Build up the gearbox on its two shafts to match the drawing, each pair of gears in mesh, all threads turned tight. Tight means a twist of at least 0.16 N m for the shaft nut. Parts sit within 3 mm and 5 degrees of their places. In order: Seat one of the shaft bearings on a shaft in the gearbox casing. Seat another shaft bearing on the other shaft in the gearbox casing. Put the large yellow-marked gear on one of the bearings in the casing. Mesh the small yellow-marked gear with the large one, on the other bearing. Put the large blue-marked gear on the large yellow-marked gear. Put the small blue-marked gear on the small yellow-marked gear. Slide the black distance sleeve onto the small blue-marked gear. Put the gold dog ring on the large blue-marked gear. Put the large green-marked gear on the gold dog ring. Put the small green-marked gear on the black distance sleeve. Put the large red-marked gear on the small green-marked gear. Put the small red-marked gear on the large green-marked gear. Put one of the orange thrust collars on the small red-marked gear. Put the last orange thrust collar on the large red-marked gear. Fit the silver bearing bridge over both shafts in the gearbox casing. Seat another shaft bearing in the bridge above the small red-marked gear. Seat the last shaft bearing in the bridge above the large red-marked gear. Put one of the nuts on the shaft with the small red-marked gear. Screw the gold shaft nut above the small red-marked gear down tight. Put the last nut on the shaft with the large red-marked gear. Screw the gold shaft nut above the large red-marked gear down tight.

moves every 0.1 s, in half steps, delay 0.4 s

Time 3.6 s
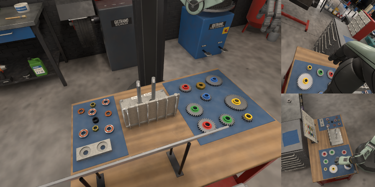C545 R623571419500600500488500401115t519487648i527625649m505626650r484626645e569570487

hold
B505500497
B516500491
B529500484
B540499478
R496504489 B545499474
B543499476
B534499481
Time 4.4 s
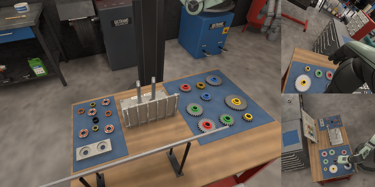C545 R621570414500600499487499401115t519487648i527625649m505626650r484626645e568570484

R502496510 B522500488
hold
hold
hold
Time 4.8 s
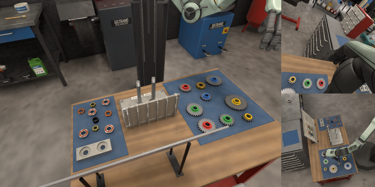C545 R605572383500600501479501402115t519487648i527625649m505626650r484626645e558570457

hold
hold
hold
hold
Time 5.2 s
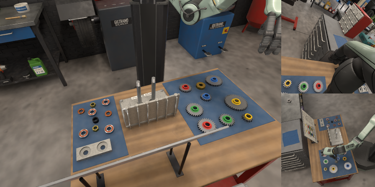C545 R604571382500600500478500402115t519487648i527625649m505626650r484626645e557570454

hold
hold
Ri498500500m500489500r500496501
Ri496500500m500459491r500473499
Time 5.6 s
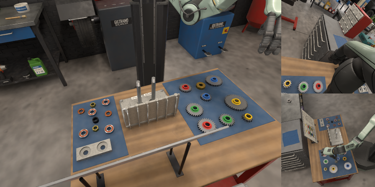C545 R604571381500600500478500402115t519487648i527625649m505626650r484626645e557570454

Ri494500499m501435465r501433476
Ri494500499m503445447r502431446
Rm501472457r503459440
Rm501493477r502490461
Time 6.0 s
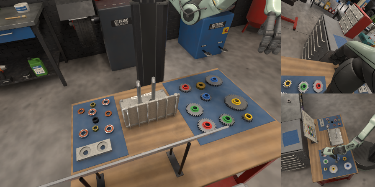C545 R604571381500600500478500402115t519487648i526625649m505618650r484623646e557570454

Rm501499490
Rr500500496
hold
hold
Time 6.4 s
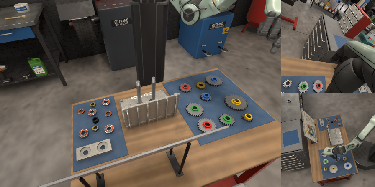C545 R604571381500600500478500402083t520487647i519625648m507553595r486548584e557570454

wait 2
R476510501502500498500t500503501i500491502
R452522504t500506501i500487502
R427532505499498496500t500509501i500486501
R409536506499498494500t500510500i500489500
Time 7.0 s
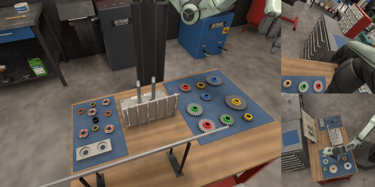C545 R604571381500600500478500402083t520487647i519625648m508553589r486548580e557570454

R402540508501498494500t500510500i500490500
R402542508501498494500t500510500i500490494
R402542508499500494500t500511500i501489488
R404540508499500494500t500510497i500495492
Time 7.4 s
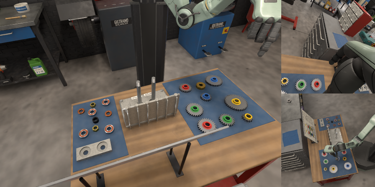C545 R595575382502600500479500402070t520493649i519612650m508553589r486548580e550577456

R402540508499500496500t500510490i501497492
R402540508499500496500t501509489i500500499
R402540508499500494500t501510500i501492497m500500498r500500498
R402540508501502494500t499497504i500499498m499500500r500500499
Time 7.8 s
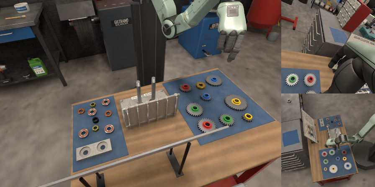C545 R570586384508600499480501402046t520509649i520595641m508553589r486548580e530593462

R402538508501502494500t500499496m500500501
R402538508499502494500t499503495i500499500m500499500
R402540508499502496500t500515494i501489498m500500496r500501497
R402538508499502496500t500500496i500501500m500500501r500500501
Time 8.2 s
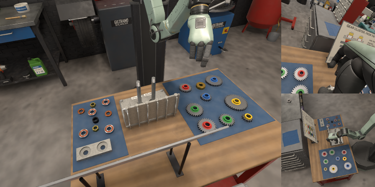C545 R549594386513599498480501402032t521521642i521590637m508553588r486548579e514601471

R401538506497504495500t500499499i500500499m500500501r500500501
R401540506497504495500t501503499i501496498m500500498r500500498
R401540506499504494500t500496498i499504500m500500501r500500501
R401540504499504494500i499506501
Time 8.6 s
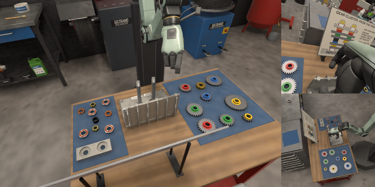C545 R527603387518598498479501402023t520527637i522585635m508553587r486549577e502606481

R402542502499506496500t500494498
R402542500499506496500
R402542500497506495500
R404542499497506495500
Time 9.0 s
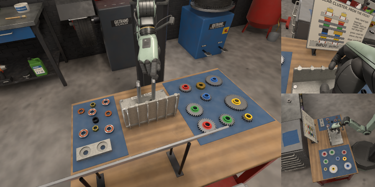C545 R508611388522597496477501403024t521526636i522586634m508552587r486549577e496608489

R403544497499508496500
R403544496497508496500
R405544493497508496500
R405544493497508496500
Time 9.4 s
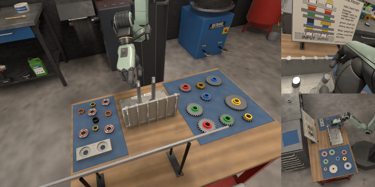C545 R486620388527596494474501404033t521520634i521592635m508552590r486548580e493609494

R405544493497508496500
R404546491499508496500
R404544489499508496500
R406544489497508496500
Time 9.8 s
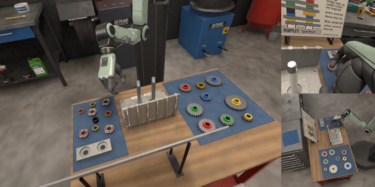C545 R462631387531595491468501405033t521520634i521592635m508552590r486548580e487608493

R408546490497508496500
R412544492497508496500
R429534494498506498500
R452522496498506498500
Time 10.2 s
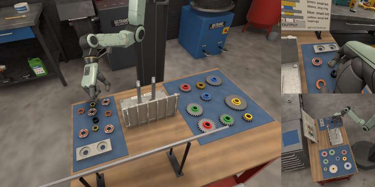C545 R440641385535593488463502407033t521520634i521592635m508552590r486548580e479606487

R477510497
hold
hold
hold
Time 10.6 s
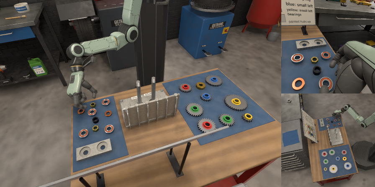C545 R423650384538591484459501409033t521520634i521592635m508552590r486548580e470603482

R505516497
R511532494
R513538493
R513538493
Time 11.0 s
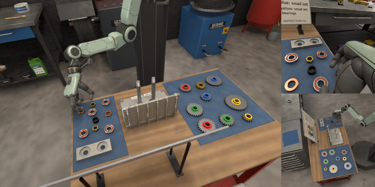C545 R421650383538591483458501409033t521520634i521592635m508552590r486548580e470603482

R511540494
R509540496500500502500
R505532497
R502522500
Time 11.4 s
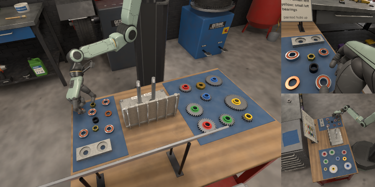C545 R423656382538591484458501409033t521520634i521592635m508552590r486548580e471603482

R500512500
hold
hold
hold
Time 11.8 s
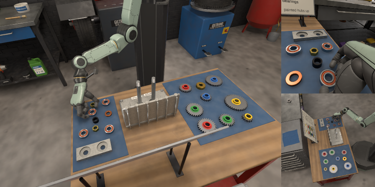C545 R425665381537591484458501409033t521520634i521592635m508552590r486548580e471603481

Rt501504495i501497495
Rt501505495i501496495
Ri501496496
Rt500502499i500496499
Rt500501500i500495500
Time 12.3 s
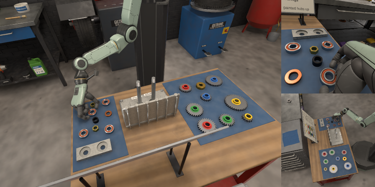C545 R425666381537591484458501409033t521520634i521592635m508552590r486548580e471603481

Rt500502500i500495500
Rt500501500i500499500
Rt501504499i501497499m500500498r500500499
Rm500500497r500500497
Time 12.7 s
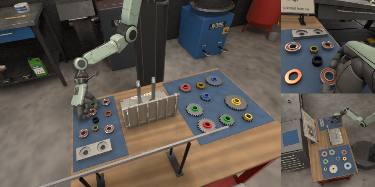C545 R425666381537591484458501409026t522525629i522587630m508552590r486548580e471603481

Rt501505499i501496499m500500496
R502496500t500505499m500500497r500500497
R502490500i500495498m500500497r500501497
R504480499500498500500t500506498i500494498m500500497r500501497
R508468500500496500500i501493498m500500497r500501497
R525456503500492500500t500507498m500500496r500501497
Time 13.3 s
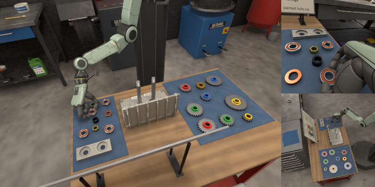C545 R425666381537591484458501409024t522526629i523586631m508552586r486549577e471603481

R546442505500484500500m500500496r500501497
R564434505500476498500t500508498i501491497m500500496r500501497
R572430503500472498500t501509497m500501497r500501497
R578432504502472500500t501510497i501490496
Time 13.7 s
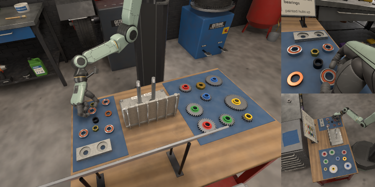C545 R427660381537592485460501408024t522526629i522586631m508553582r486550573e473604482

R579432506502472498500t501511497i502489496
R581432506500470498500
R581432506500470498500t501512497i502488496
R579432506502472498500t501513496
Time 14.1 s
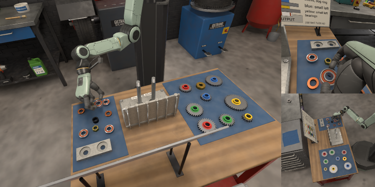C545 R441646383539592491476500403024t522526629i522585631m508553578r486551569e477605484

R578432504502474498500i502487495
R578434504502474498500
R577438505502474498500t501514495i502486494r500500499
R562452504500478498500
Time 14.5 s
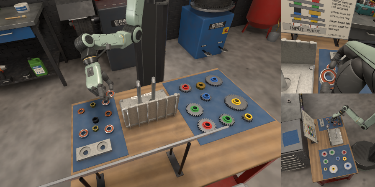C545 R459631384540592499497501400024t522526630i523585631m508554577r486551569e479605482

R544470503500484498500
R525486501502490498500t500515495m500500499
R510494500
hold
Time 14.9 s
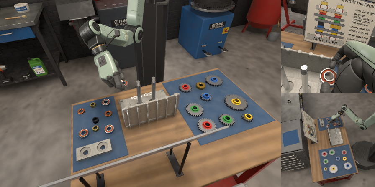C545 R476617386539592507516501401024t523526630i522585631m508554577r486551568e481604478

hold
hold
R515500503
R529500504
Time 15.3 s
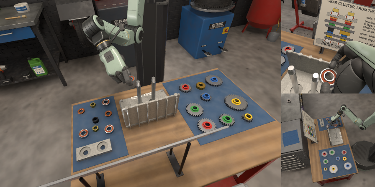C545 R481615386539592510522501402024t522526630i522585631m508554577r486551568e481604477

R534502505
R534504505
R526512505
R515518503
